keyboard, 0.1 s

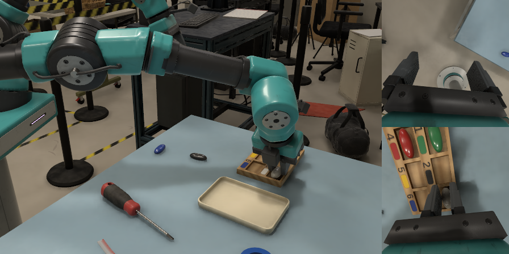R 199 456 725, 23 91 35, 84 0 -54, 19. L -46 309 1116, 42 90 -12, -26 0 -96, 94. Camera 1289, 0 45 89, 100 0 0

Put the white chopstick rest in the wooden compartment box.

R> z15
